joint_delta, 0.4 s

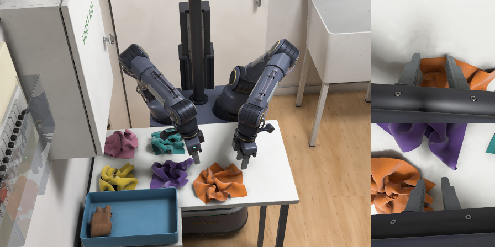R joints -16 38 13 73 -19 76 -70, 518 -37 946, 0 15 -99, -98 -20 -3, 24. L joints 5 36 29 78 -31 76 -49, 525 131 918, 0 -11 -99, 98 20 -2, 39. Torso joints 396. Base. Camera 1709 -54 2169, -75 -1 -66, 3 100 -5

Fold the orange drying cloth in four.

R519488505507512496483500 L431527465478471517620503 B500500500
